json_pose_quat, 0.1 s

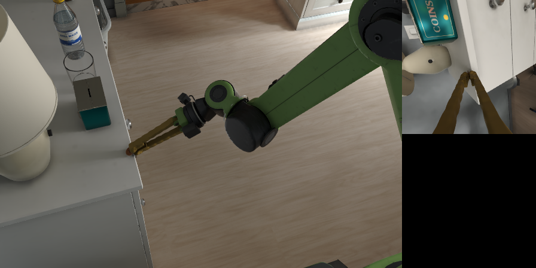R 600 477 876, 0 88 -47, 0 -47 -88, 1. Camera 58 525 1722, 52 -21 -83, -31 -95 5
{"arm": {"position": [0.600, 0.477, 0.876], "rotation": [0.515, -0.857, -0.002, 0.000], "gripper": 0.001}}

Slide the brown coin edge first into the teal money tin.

{"arm": {"position": [0.600, 0.477, 0.879], "rotation": [0.516, -0.857, -0.002, 0.000], "gripper": 0.000}}
